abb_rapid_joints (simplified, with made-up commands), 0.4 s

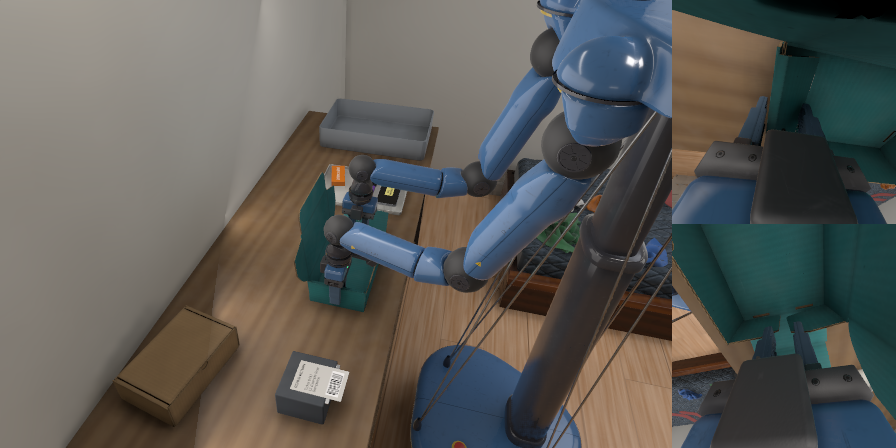R joints -11 12 88 0 -99 -77, 502 -130 79, 2 0 -100, 100 -3 2, 28. L joints -16 14 78 0 -91 15, 504 93 38, 1 0 -100, -1 -100 0, 46. Torso joints 747. Base. Camera 277 969 1004, 20 -75 -63, -96 -26 1
T_ROB_R: MoveAbsJ [-11.5,11.5,88.4,-0.2,-98.9,-76.8], v10, fine, tool0;
T_ROB_R: g_MoveTo 27.9;
T_ROB_L: MoveAbsJ [-15.9,14.0,77.7,0.2,-91.4,15.3], v10, fine, tool0;
T_ROB_L: g_MoveTo 46.0;
Set_torso [747.2];
Set_base [0.0,0.0,0.0];

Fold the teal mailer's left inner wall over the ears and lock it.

T_ROB_R: MoveAbsJ [-11.3,11.7,86.8,-0.1,-97.8,-77.0], v20, fine, tool0;
T_ROB_R: g_MoveTo 30.5;
T_ROB_L: MoveAbsJ [-17.7,4.1,86.6,-6.1,-74.1,17.8], v100, fine, tool0;
T_ROB_L: g_MoveTo 25.3;
Set_base [-0.1,0.1,0.0];
